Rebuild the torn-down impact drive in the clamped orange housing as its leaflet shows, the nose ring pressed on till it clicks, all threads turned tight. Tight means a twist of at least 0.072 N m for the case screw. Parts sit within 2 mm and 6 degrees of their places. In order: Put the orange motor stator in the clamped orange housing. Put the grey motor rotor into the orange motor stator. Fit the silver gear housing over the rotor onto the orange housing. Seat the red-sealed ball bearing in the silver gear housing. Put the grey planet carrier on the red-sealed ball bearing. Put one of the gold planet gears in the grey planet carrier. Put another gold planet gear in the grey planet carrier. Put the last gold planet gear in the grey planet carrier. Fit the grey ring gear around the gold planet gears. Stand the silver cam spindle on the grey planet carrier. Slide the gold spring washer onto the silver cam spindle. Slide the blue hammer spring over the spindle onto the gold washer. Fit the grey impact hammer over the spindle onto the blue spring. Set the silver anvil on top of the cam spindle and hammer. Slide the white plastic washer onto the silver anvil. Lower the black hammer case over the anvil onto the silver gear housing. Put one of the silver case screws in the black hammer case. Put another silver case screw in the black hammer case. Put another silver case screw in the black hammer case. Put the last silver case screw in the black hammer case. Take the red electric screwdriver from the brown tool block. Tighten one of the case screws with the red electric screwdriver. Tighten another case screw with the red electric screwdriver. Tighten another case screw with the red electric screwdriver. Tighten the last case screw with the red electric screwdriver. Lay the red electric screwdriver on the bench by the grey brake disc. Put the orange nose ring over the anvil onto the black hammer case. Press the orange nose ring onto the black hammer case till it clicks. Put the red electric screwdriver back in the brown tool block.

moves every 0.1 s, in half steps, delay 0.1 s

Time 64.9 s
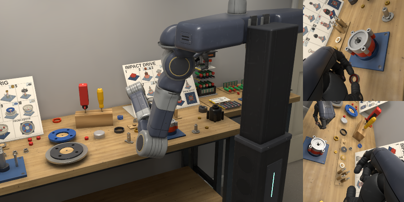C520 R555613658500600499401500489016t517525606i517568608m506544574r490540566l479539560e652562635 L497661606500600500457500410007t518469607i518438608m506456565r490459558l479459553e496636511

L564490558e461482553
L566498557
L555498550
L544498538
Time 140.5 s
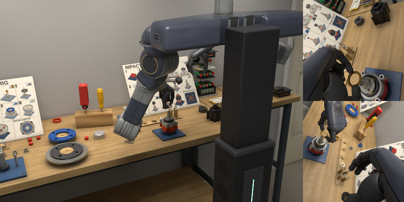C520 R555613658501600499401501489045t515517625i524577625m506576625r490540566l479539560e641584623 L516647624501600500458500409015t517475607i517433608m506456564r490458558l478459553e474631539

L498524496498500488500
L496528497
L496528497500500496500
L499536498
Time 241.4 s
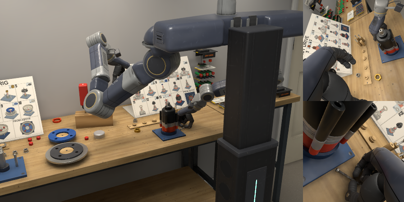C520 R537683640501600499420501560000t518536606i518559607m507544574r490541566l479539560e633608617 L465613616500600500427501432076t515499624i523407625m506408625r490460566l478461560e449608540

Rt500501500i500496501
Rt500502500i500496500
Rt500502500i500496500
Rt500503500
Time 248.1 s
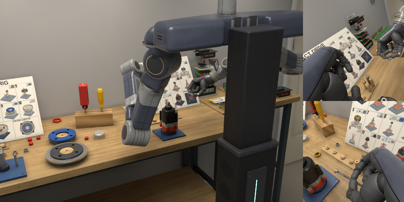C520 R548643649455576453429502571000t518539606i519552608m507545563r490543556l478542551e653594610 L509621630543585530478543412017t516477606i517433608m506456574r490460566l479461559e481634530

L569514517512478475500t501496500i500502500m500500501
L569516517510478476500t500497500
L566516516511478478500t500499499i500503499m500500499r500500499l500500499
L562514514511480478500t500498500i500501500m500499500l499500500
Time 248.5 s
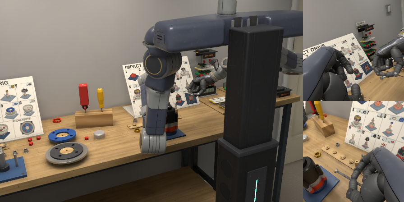C520 R548643649455576453429502571000t518539606i519552608m507545563r490543556l478542551e653594610 L525624634552573544501551414011t517472606i518436608m506457574r490460566l479461560e496639523

L551510510508482482500i500502499m500499500l500499500
L539508508506486485500t501497499i501503499m500500499r500499498l500500499
L521504505t501499500i500499500m500500501r500500501l501500500
Lr500500501
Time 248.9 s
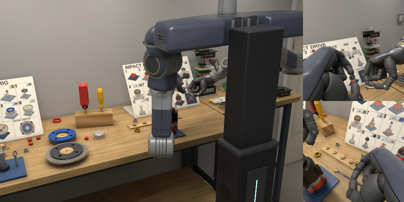C520 R548643649455576454429502571000t518539606i519552608m507545563r490543556l478542551e653594611 L536626637555564554518554418007t518470606i518438607m506456573r490460565l479461559e504639517

Lm500500501l500500501
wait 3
L498498496
L497498495
R498498496
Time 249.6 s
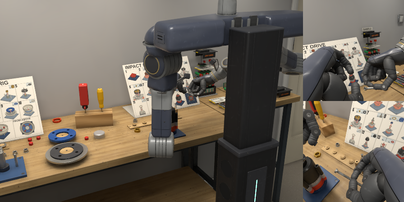C520 R548643649455576454429502571000t518539606i519552608m507545563r490543556l478542551e653594611 L536626638554564554518554418008t518470606i518436608m506456574r490460566l479461560e504639517

hold
hold
L506514506505502493500
L511528512509504488500
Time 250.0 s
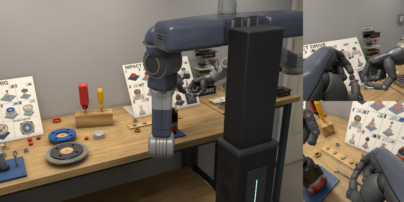C520 R548643649455576454429502571000t518539606i519552608m507545563r490543556l478542551e653594611 L536626638555563554518555418008t518470606i518436608m506456574r490460566l479461560e504639517

L513534516508504486500
L511532517508504486500
L511530517509504488500
L510528515508502489500
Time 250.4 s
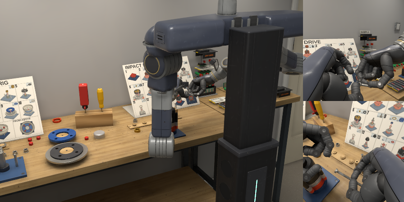C520 R548643649455576454429502571000t518539606i519552608m507545563r490543556l478542551e653594611 L539634642563554556521558421008t518470606i518436608m506456574r490460566l479461560e504639517

L514522513505500493500
L515516510
L515512510
Ri503488491 L513508511
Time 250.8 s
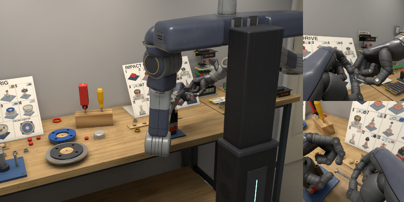C520 R548643649455576454429502571000t518539606i519552608m507545563r490543556l478542551e653594611 L542638645565549557523559423008t518470606i518436608m506456574r490460566l479461560e501639520

L509504504
hold
hold
hold
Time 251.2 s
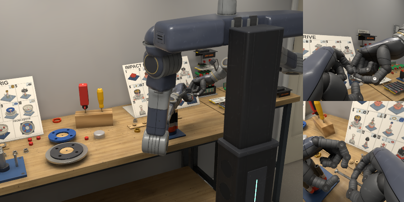C520 R548643649455576453429502571000t518539606i519552608m507545563r490543556l478542551e653594611 L544640647565549557523559423008t518470606i518436608m506456574r490460566l479461560e499639522

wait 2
L499498498t499495500i500505500
hold
Lt500496500i501505500
L500498496i500505500
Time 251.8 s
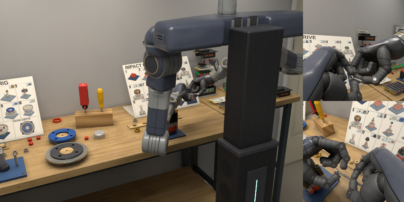C520 R548643649455576453429502571000t518539606i519552608m507545563r490543556l478542551e653594611 L544639647565549557523559423002t517466606i518440608m506456574r490460566l479461560e499639522

Lt500499500i500505500
Lt500498500i501505500
L499498498t500497500i501505500
Lt500497500
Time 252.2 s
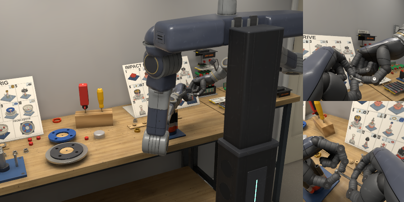C520 R548643649455576454429502571000t518539606i519552608m507545563r490543556l478542551e653594611 L544639646565549557523559423000t518464607i519446608m506456574r490460566l479461560e499639522

Lt500500499i500501499
Lt500498497i500503497m500500497r500500498l500500498
Lt501497497r500500497l501500497
Lt501495497i501504498m500500497
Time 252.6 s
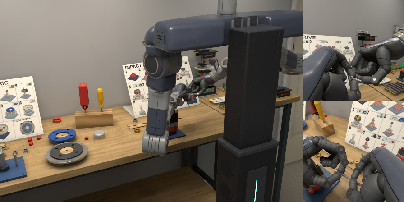C520 R548643649455576453429502571000t518539606i519552608m507545563r490543556l478542551e653594611 L544639647565549557523559423000t517464606i519447607m506456573r490460565l479461559e499639522

Lt501495498m500500497r500500497l501499497
Rt501510496 Lm500500497r500500497
Lm500500497r500500497l500500498
Lm500500497r500500497l500500498
hold
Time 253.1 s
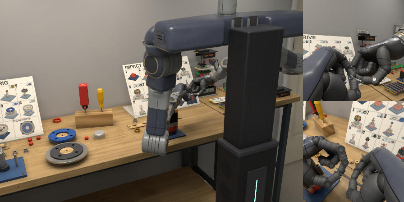C520 R548643649455576453429502571000t518539606i519552608m507545563r490543556l478542551e653594611 L544639647565549557523559423000t518463606i520447607m507456567r491460559l479460554e499639522

Lm500500497r500499497l500499498
hold
Rt500505498i501494495 Lm500500497l500499498
Rt500500499i500499500 Lm500499498r499499499
Rt500498500i500501500
Rt500497500i500503500
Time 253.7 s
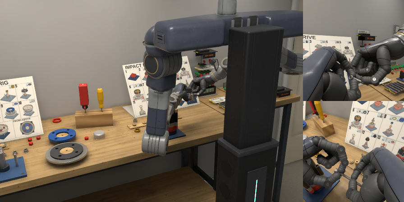C520 R548643649455576454429502571000t518539607i519552608m507545563r490543556l478542551e653594611 L544639647565549557523559423000t518463606i520447607m507456563r490459557l478459551e499639522

Rt500496500i499505500 L498498496r500498499
Rt500493500i499510500m500499503r500499502l500499501
Rt499489500i498514500m500499507r500498506l501497503
Rt499492500m500498507r500499504l501498505
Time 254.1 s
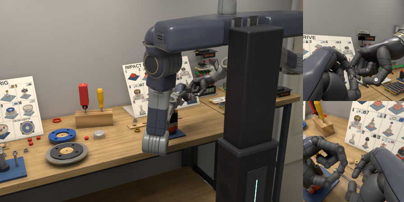C520 R548643649455576454429502571003t518534607i518558608m507544563r490543556l478541551e653594611 L544639647565549557523559423000t518462606i520448607m507455563r490457556l478459551e499639522

Rm499500506r500497504
Rm499500505r500498504
Rr500499505l500501503
hold
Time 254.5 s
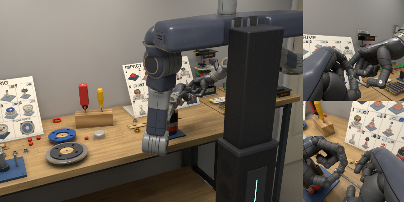C520 R548643649455576454429502571015t517526607i517569608m506543572r490540562l478539556e653594611 L544639647565549557523559423000t518462606i520448607m507455563r490457556l478459551e499639522

Rl500500502
Rm500500501
Rl501500501
Rl501500501
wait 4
R503494501
R507484505
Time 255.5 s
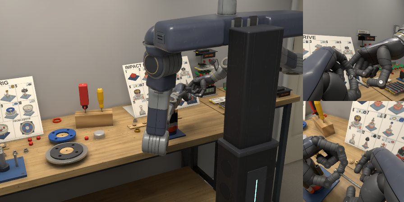C520 R548643649455576454429502571016t517526607i517569608m506543574r490540566l479539559e653594611 L544639647565549557523559423000t518462606i520448607m507455563r490457556l478459551e499639522

R512478509
R513476511
R514476513
R513476511
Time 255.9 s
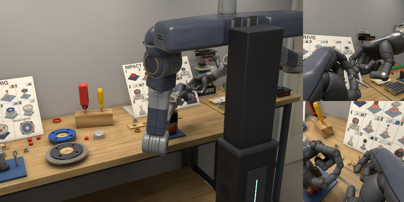C520 R550639651455576454429502571016t517526607i517569608m506543574r490540566l479539559e654592610 L544639647565549557523559423000t518462606i520448607m507455563r490457556l478459551e499639522

R509480509
hold
R499496498
hold
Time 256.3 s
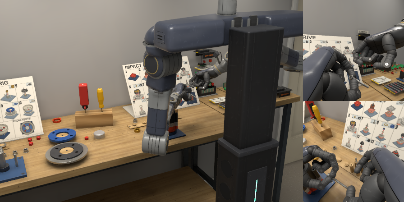C520 R552636653455576454429502571016t517526607i517569608m506543574r490540566l479539559e655591610 L544639647565549557523559423000t518462606i520448607m507455563r490457556l478459551e499639522

hold
hold
hold
R498498496
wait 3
R500488500508492498500
R498480501516482496500e494482517
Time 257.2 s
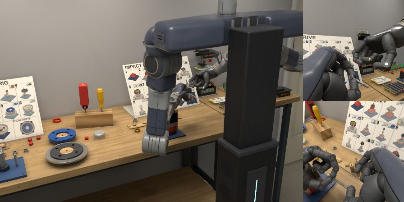C520 R552635653456577454429501570016t517526607i517569608m506543574r490540566l479539559e655591611 L544639647565549557523559423000t518462606i520448607m507455563r490457556l478459551e499639522

R498476501519476494500
R498474501519474494500 L499494498
R501472502521472493500 L499476498
R500474500521472493500 L500454496
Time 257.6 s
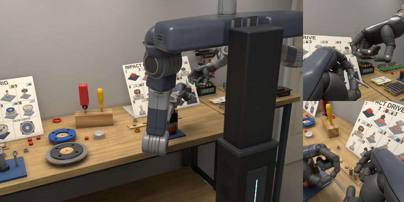C520 R553630654469586459416495553016t517526607i517569608m506543574r490540566l479539559e653586615 L544637647565549557523559423000t518462606i520448607m507455563r490457556l478459551e499639523

R500474500521474493500 L500436496500502500500
R500474500519474494500e487472521 L497424495
R501474502519474494500e487470521 L486418492495502507500
R498474501521474493500e486476519 L474420487491504516500
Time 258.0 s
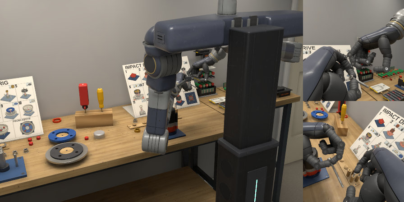C520 R553625656480592467407493537016t517526607i517569608m506543574r490540566l479539559e651582618 L544624646566550556521559422000t518462606i520448607m507455563r490457556l478459551e499639524

R500474500521474493500 L462444480487506523500
R499474498519474494500 L455470477484508529500
R500474500519474494500 L454486475483510532500
R500474500521474493500 L456492474483510532500
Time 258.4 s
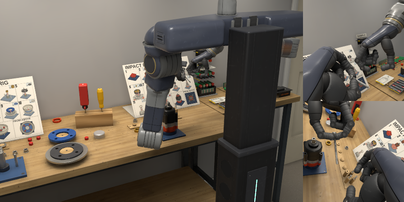C520 R554620657490597479402493516016t517526607i517569608m506543574r490540566l479539559e649577622 L535614642556568547507553416000t518462606i520448607m507455563r490457556l478459551e494638531

R502474499520474491500 L456496474483510532500e455480534
R502476499518474492500 L454496475483510532500
R500478500518476495500 L454496475483510532500
R500480500516480496500 L456498474482510530500
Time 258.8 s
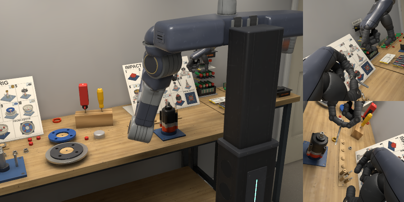C520 R555615658499600493400498495016t517526607i517569608m506543574r490540566l479539559e646572624 L525614637541585534489542410000t518462606i520448607m507455563r490457556l478459551e485634538

R501488497510488497500 L456498474481510531500
L457500476482510533500
L457508476483508532500
L460522477484508529500
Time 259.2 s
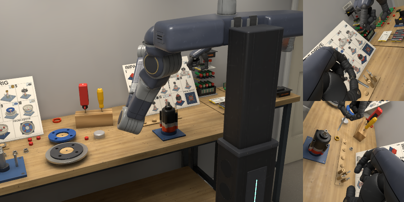C520 R555613658501600499401501488016t517526607i517569608m506543574r490540566l479539559e645570625 L513615630518597518473523407000t518462606i520448607m507455563r490457556l478459551e475627547

L466552480487508526500
L473576485488506520500
L488574491
L497560495499502503500
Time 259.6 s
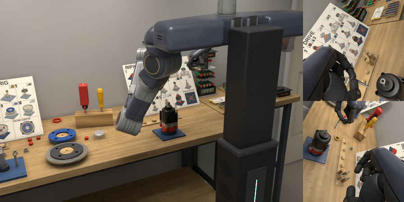C520 R555613658501600499401500488016t517526607i517569608m506543574r490540566l479539559e645570625 L507627627504599510466511407000t518462606i520448607m507455563r490457556l478459551e475628544

L499534498
hold
L501500497
Le492496502
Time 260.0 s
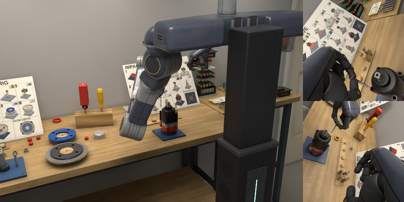C520 R555613658501600499401500488016t517526607i517569608m506543574r490540566l479539559e645570625 L506634627504599510465511407000t518462606i520448607m507455563r490457556l478459551e478632539

hold
hold
L497512499499500498500
L496524500500500496500
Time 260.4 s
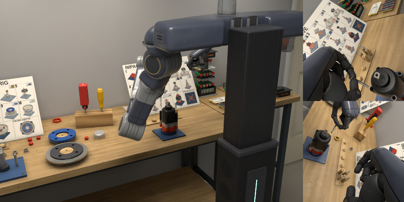C520 R555613658501600499401500488016t517526607i517569608m506543574r490540566l479539559e645570625 L507634627504599510465511407000t518462606i520448607m507455563r490457556l478459551e477631539

L497526499500498496500
L499520498
L499518498
L499516498
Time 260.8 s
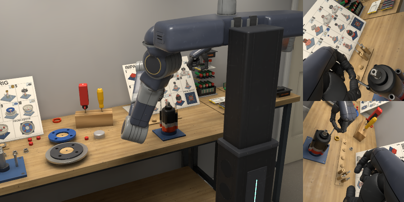C520 R555613658501600499401500488016t517526607i517569608m506543574r490540566l479539559e645570625 L506639628506599509466511406000t518462606i520448607m507455563r490457556l478459551e480633536

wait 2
L499498498
hold
L499502498
L499514498
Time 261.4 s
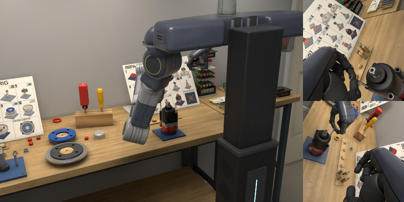C520 R555613658501600499401500488016t517526607i517569608m506543574r490540566l479539559e645570625 L506641628506599509466511406000t518462606i520448607m507455563r490457556l478459551e481634535

L501528497
L500534496
L498534496
L499528498
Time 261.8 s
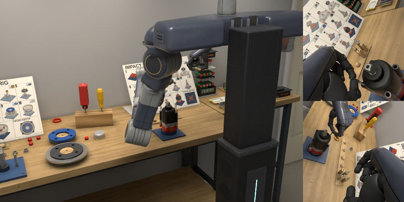C520 R555613658501600499401500488016t517526607i517569608m506543574r490540566l479539559e645570625 L506646628506599509467511406000t518462606i520448607m507455563r490457556l478459551e484635532

L501520497
L501510497
Lt501497499i500505498l500499500
hold
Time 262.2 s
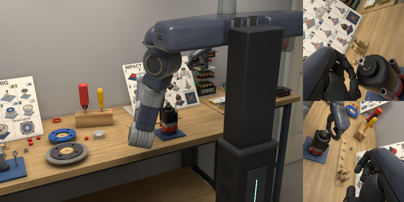C520 R555613658501600499401500488016t517526607i517569608m506543574r490540566l479539559e645570625 L506651628506599509466511406000t518462606i519448607m507455563r490457556l478459551e486636530

hold
R487520505501506502500t500504500i501495500e493504504 Lt501497499i501503498
R471544514501514502500t500502499i501497499e486516508 Lt500499499i500501499
R461562521501520502500t500506498i501494497m500500498r500500498l500500499e475524514 Lt500501500i500499500
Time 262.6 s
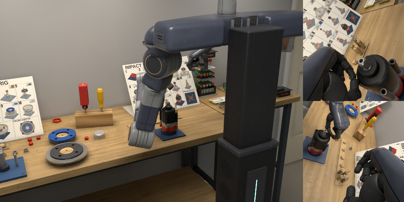C520 R554615659500600499401500490014t517526607i517568608m506543574r490540566l479539559e645571625 L506651628506599509466511406000t518463606i519448608m507455563r490457556l478458551e486636530

R454572525500522504500t500499500i500498500m500501500r499500500l500499500e473532513 Lt500502500i500498500
R451574527501524506500t500503499i500495499m500500499r500500499l500500499 L499496498t500503500i500497500
R453576526503524505500t500500501i500500501m500500501r500500501l500500501 Lt500504500i499496500
R453576526503524505500t500502499i500497499r500501500l501500500 L498492496t500505500i499492500m500501505r500502503l500501501
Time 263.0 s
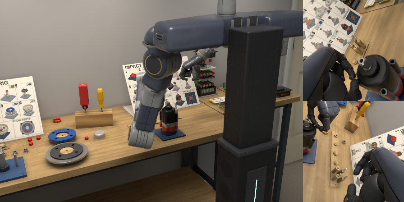C520 R544630665497600499400497506009t517529606i518563607m506543573r490540565l479539559e639577628 L506651628506599509466511406000t518465606i519446608m507455563r490457556l478458551e486636530

R451576527503524505500t500499501i500502501r500500501l500500501e457538510 L498486496t500502500i499493500m500501506r500501503l501503504
R453576526503524505500e456532511 L499466498m500500506r500502506l501502506
R456570524503524505500e455530509 L501448497m500500506r500501504l500501503
R463556520502520504500e460528506 L501436497m500500505l500500502
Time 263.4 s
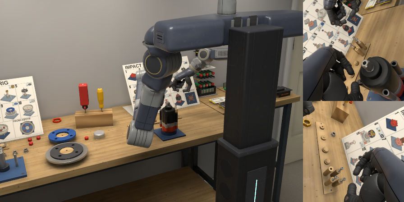C520 R534647671494600501403494524008t517530606i518564608m506543574r490540566l479539559e630586630 L506647628506599509466511406006t518469606i518438608m507456569r490458560l479460555e484635532

R474542514502514504500e468522504 L495432496500502500500t499500500m500500502r500500502l500500502
R485522506 L474434489498510501500m500500502
L449440482496518502500r500500502
L427448476496524505500r500500502l501500501
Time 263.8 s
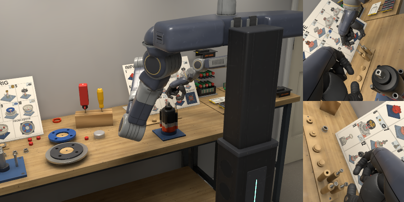C520 R527657675492600502406492534009t517530606i518564608m506543574r490540566l479539560e623590631 L504633627506599509464510407006t517468606i518437608m507456573r490459563l478460558e476631539

R501498497 L415454474496528505500
L409458472496530505500r500500502l500500501e439456506
L409458472496530505500r500501501
L412458473496528505500
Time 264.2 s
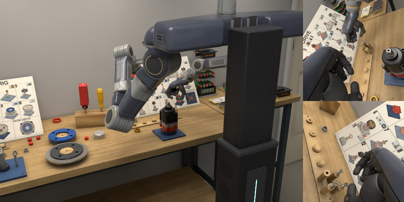C520 R527657675492600502406491534009t517530606i518564608m506543574r490540566l479539560e623590631 L486623622504600505445506417006t517468606i518437608m507456574r490459565l479460559e464623541

L419460474496526505500
L433466478496522505500
L452476483496518502500e463460500
L474488489
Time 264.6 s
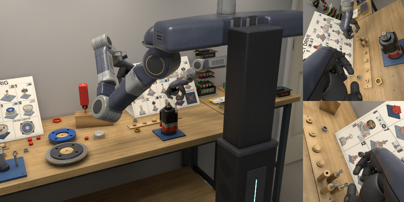C520 R527657675492600502406491534009t517530606i518564608m506543574r490540566l479539560e623590631 L468614617501600502429502429006t517468606i518437608m507456574r490460566l478460559e454613543

hold
L502498499
hold
hold
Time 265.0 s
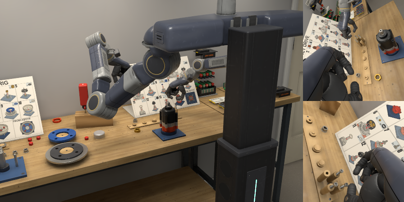C520 R527657675492600502406491534009t517530606i518564608m506543574r490540566l479539560e623590631 L464613616501600501427501432006t517468606i518437608m507456574r490460566l478460559e451610542

hold
R502498499
L502500499
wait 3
R503520496
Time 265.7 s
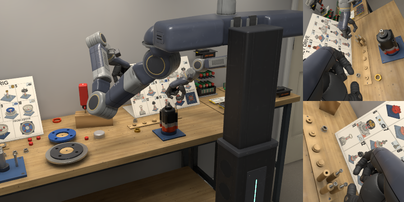C520 R527657675492600502406491534009t517530606i518564608m506543574r490540566l479539560e623590631 L464613616501600500427501432006t517468606i518437608m507456574r490460566l478460559e451610542

R504540495
R504542495
R504534498
R503520496
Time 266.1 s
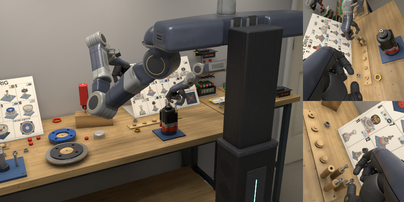C520 R528665675492600502406491534009t517530606i518564608m506543574r490540566l479539560e622595629 L464613616501600500427501432006t517468606i518437608m507456574r490460566l478460559e451610542

hold
R501498497
hold
Rt500504500i500496500
Rt500505500i500495500
